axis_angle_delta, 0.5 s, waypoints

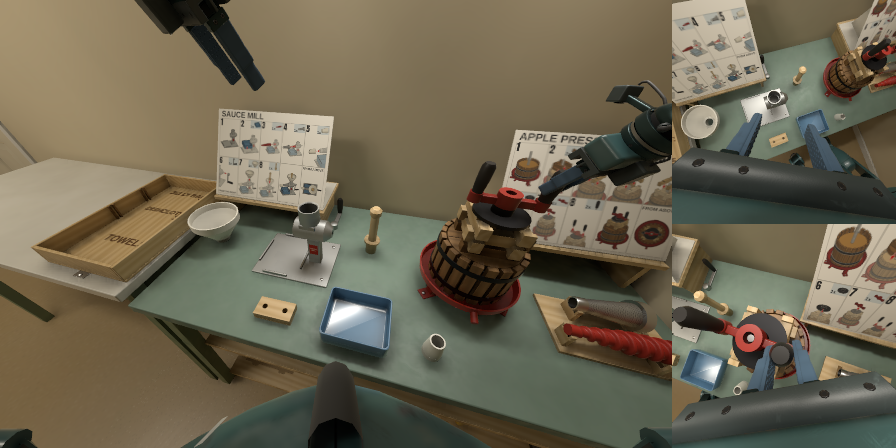R 492 -423 344, 48 12 -87, 25 -97 1, 25. L 500 138 523, 35 -35 -87, -71 -70 -1, 60. Base. Head 0 40. Camera 112 1 563, 77 0 -63, 0 -100 0

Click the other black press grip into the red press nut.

right position: 0.1 0.0 0.1; rotation: 0.13 0.99 0.12 1.7; gripper: 0.0
left position: 0.2 -0.1 0.0; rotation: 0.56 0.83 -0.03 0.2
base: 0.0 0.0 0.0
head: -0.2 0.0
